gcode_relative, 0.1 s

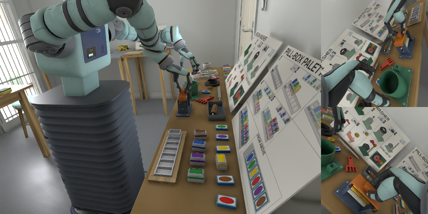R 460 1 101, 2 4 -100, 100 1 2, 10, tips 13 29 104, 18 51 105, 3 51 105. L 459 205 121, 0 -1 -100, -87 49 0, 70, tips 12 2 104, 18 -81 106, 4 -80 105. Base. Camera 586 -771 386, -26 87 -42, 97 24 -11

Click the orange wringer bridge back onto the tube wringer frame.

T1 G91 G1 X0.7 Y1.2 Z-2.3 A-0.7 B0.1 C0.0 S0.0
T2 G91 G1 X0.0 Y0.0 Z0.0 A0.0 B0.0 C0.0 S69.8
